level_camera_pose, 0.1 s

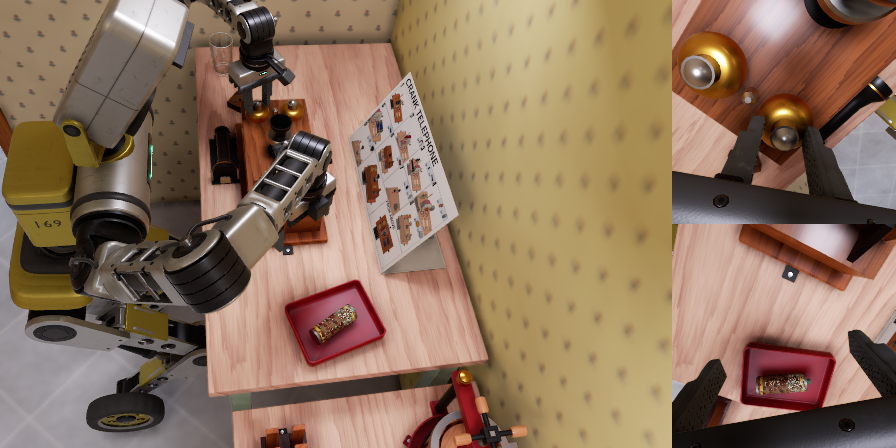R 29 922 613, 0 100 0, 69 0 72, 110. L -79 953 954, 0 100 0, -80 0 -60, 35. Base. Camera 1844, 8 83 56, 99 -10 0
R507731403500600500569500572110 L480738489500600500420500440035 B500500500

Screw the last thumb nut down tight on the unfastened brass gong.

L480738489500600500457500410035
